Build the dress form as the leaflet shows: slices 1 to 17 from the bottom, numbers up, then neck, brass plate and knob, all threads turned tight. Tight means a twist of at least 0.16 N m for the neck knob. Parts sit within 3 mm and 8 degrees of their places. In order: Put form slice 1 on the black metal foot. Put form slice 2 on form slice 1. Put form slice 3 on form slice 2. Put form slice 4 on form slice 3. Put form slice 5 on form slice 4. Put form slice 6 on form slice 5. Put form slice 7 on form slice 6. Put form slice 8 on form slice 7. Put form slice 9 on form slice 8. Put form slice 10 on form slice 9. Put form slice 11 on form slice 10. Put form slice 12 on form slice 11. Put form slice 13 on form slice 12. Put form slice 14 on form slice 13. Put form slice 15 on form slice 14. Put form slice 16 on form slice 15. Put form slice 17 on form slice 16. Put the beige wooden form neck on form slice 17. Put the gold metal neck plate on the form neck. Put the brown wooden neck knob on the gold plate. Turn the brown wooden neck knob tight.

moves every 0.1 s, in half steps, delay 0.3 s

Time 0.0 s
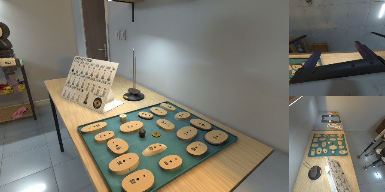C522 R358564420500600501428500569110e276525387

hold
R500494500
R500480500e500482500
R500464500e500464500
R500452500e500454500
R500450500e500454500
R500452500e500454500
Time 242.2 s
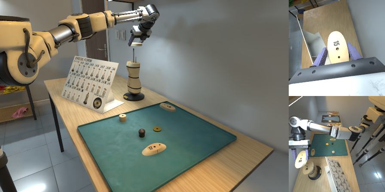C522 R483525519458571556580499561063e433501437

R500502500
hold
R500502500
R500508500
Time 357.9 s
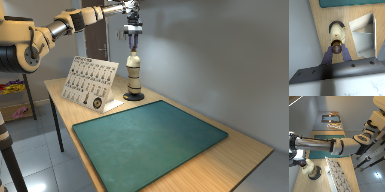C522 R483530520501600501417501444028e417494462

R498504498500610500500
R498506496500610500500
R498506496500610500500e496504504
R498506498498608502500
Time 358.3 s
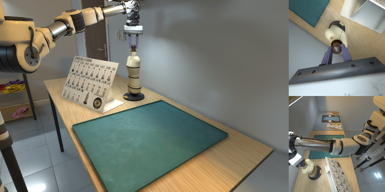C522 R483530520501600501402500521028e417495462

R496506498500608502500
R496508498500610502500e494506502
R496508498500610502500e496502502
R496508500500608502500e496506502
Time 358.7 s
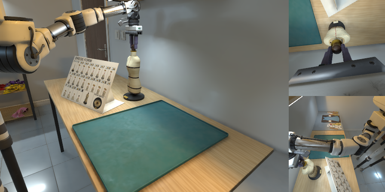C522 R483530520501600501448500586028e417496463

R496508500500600502500e496506502
R496508500500564502500
hold
hold
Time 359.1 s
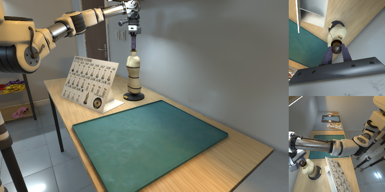C522 R484530520501600501525499597028e417497463

hold
R494508500500536500500
R494508500500574500500
R496508500500588502500e496504502
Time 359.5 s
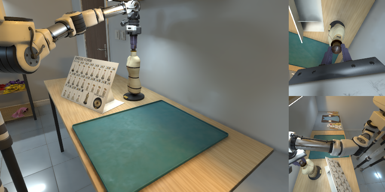C522 R484530520500600501535499594028e417497463

R496508502500588502500e496500500
R496508502500588500500e494504502
R496508502500588500500e494506502
R496508502500586500500e492506503
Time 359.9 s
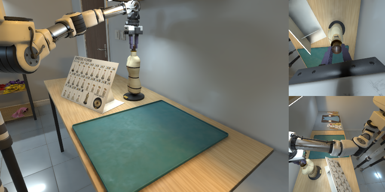C522 R483530520500600501582499558028e417497463

R496508502500582500500e494506502
R496508502500580500500e494506502
R498508502500574500500e496508502
R498508502500548500500e496504502
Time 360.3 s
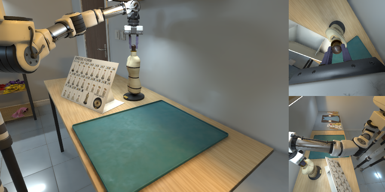C522 R483530520501600501600499498028e417498463

hold
hold
hold
R498508502500534500500
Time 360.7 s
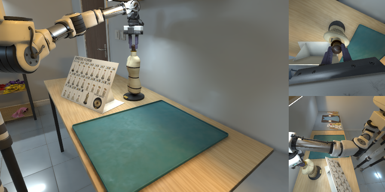C522 R483530520501600501593500463028e417498463

R498508502500562500500
R498508502500548500500
hold
hold
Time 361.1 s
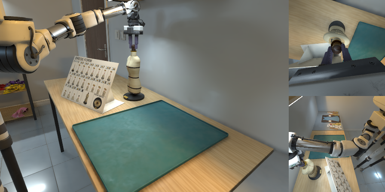C522 R483530520501600501583500444029e417499463

hold
R498506502500502500512
hold
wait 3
R500502500
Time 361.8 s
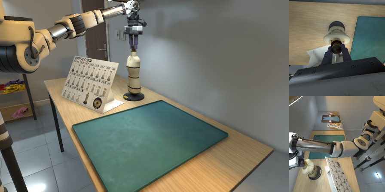C522 R483531520501600501578500438028e416499464

R502498498500476500500
R500494500500430500500e502490498
R500494500500398500500
R500496500500388500500
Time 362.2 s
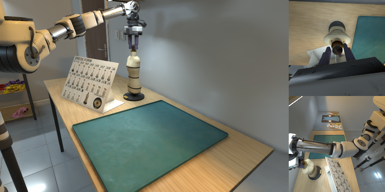C522 R483531520501600501579500439040e416499464

R500498500500386500500e502494498
R500500500500386500500
R498498500500386500500
R500500500500386500500e502494498
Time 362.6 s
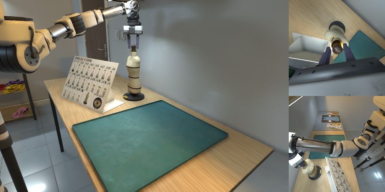C522 R483530520501600501600499508040e417498463

R500500500500412500460
R500500500500456500500
hold
hold
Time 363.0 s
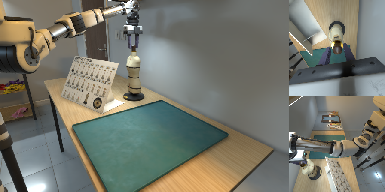C522 R483530520500600501562499579040e417497463

hold
hold
hold
hold
